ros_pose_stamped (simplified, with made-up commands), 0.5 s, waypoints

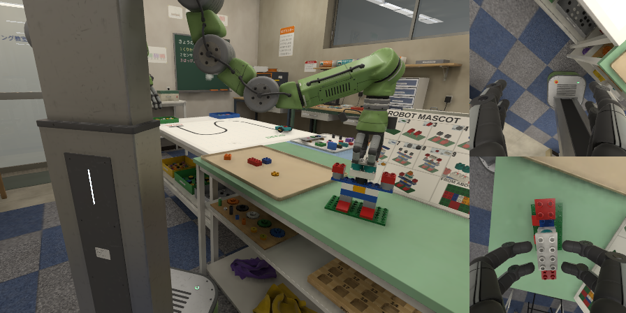R 101 -678 149, -1 0 -100, 93 -36 -1, 41, tips 18 -29 130, 18 28 131, -18 28 130, -18 -28 131. L 397 230 242, 0 0 -100, 0 -100 0, 126, tips 18 74 147, 18 -74 147, -18 -74 147, -18 74 147. Base. Camera -630 -495 369, 92 25 -30, 27 -96 1
right_pose: {position: {x: 0.1013, y: -0.6775, z: 0.1488}, orientation: {x: -0.824, y: -0.567, z: 0.003, w: 0.002}}
right_gripper: {position: 0.0412}
right_thumb: {thumb_x: 0.0184, thumb_y: -0.0289, thumb_z: 0.1303}
right_index: {index_x: 0.0184, index_y: 0.0283, index_z: 0.1305}
right_middle: {middle_x: -0.0184, middle_y: 0.0279, middle_z: 0.1303}
right_ring: {ring_x: -0.0184, ring_y: -0.0284, ring_z: 0.1306}
left_pose: {position: {x: 0.3967, y: 0.2295, z: 0.2418}, orientation: {x: -1.000, y: 0.000, z: 0.000, w: 0.001}}
left_gripper: {position: 0.1261}
left_thumb: {thumb_x: 0.0184, thumb_y: 0.0740, thumb_z: 0.1466}
left_index: {index_x: 0.0184, index_y: -0.0741, index_z: 0.1465}
left_middle: {middle_x: -0.0184, middle_y: -0.0741, middle_z: 0.1465}
left_ring: {ring_x: -0.0184, ring_y: 0.0741, ring_z: 0.1465}
base: {forward: 0.0000, left: 0.0000, turn_left: 0.000}

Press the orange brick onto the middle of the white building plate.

right_pose: {position: {x: 0.1225, y: -0.6471, z: 0.1852}, orientation: {x: -0.816, y: -0.578, z: 0.003, w: 0.001}}
right_gripper: {position: 0.0419}
right_thumb: {thumb_x: 0.0184, thumb_y: -0.0287, thumb_z: 0.1305}
right_index: {index_x: 0.0184, index_y: 0.0288, index_z: 0.1307}
right_middle: {middle_x: -0.0184, middle_y: 0.0283, middle_z: 0.1304}
right_ring: {ring_x: -0.0184, ring_y: -0.0288, ring_z: 0.1307}
left_pose: {position: {x: 0.3969, y: 0.2293, z: 0.2416}, orientation: {x: -1.000, y: 0.000, z: 0.000, w: 0.000}}
